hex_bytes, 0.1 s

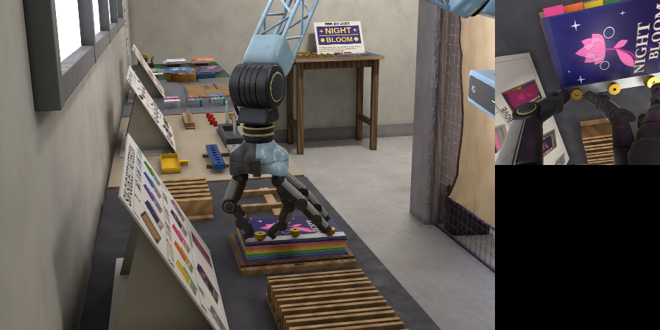R 16 443 1194, 0 100 0, 100 0 -9, 25, tips 0 -25 176, 30 124 157, 0 23 178, -30 124 157. Camera 526, -1 26 97, 100 2 0

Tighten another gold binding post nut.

8017FF800800800800DA2800821808800800800800800800800800800
